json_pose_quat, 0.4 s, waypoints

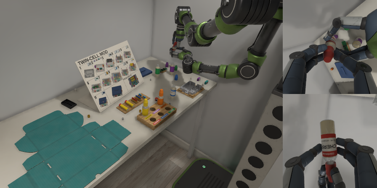R 640 -281 993, 97 -24 0, 24 94 -23, 25, tips 0 -23 145, 12 20 146, -12 19 146. L 622 -266 1040, 43 -35 -84, -64 54 -55, 12, tips 0 15 143, 12 -14 146, -12 -15 146. Base. Camera -121 891 1545, 55 -61 -57, -73 -69 3
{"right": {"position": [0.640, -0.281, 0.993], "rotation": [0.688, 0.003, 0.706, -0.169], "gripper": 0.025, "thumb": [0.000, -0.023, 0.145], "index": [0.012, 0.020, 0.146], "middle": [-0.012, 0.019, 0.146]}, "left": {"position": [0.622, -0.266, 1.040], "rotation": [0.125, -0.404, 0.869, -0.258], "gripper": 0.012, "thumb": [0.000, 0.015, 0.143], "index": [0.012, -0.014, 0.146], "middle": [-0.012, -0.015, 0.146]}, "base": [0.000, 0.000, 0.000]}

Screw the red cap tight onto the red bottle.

{"right": {"rotation": [0.683, -0.056, 0.713, -0.148], "gripper": 0.010, "thumb": [0.000, -0.008, 0.140], "index": [0.012, 0.010, 0.143], "middle": [-0.012, 0.004, 0.142]}, "left": {"position": [0.625, -0.263, 1.040], "rotation": [0.206, 0.122, 0.956, -0.172], "gripper": 0.000, "thumb": [0.000, -0.001, 0.137], "index": [0.012, -0.002, 0.140], "middle": [-0.012, 0.000, 0.139]}, "base": [0.000, -0.001, 0.000]}
